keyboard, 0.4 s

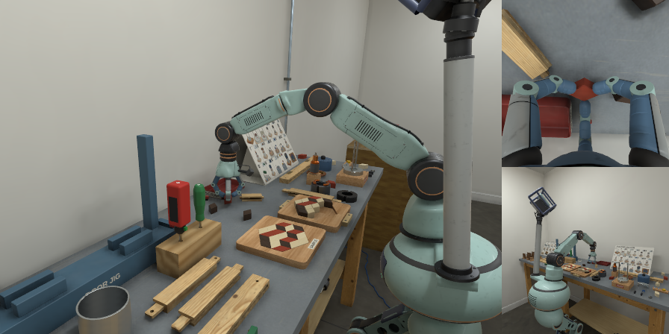R -75 459 1119, 0 100 0, -82 0 -57, 28, tips 0 -24 132, 18 10 132, -19 11 132. Base. Camera 487, 1 29 96, 100 -2 0

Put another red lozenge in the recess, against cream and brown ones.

> d35 r34 s4 e7 x15
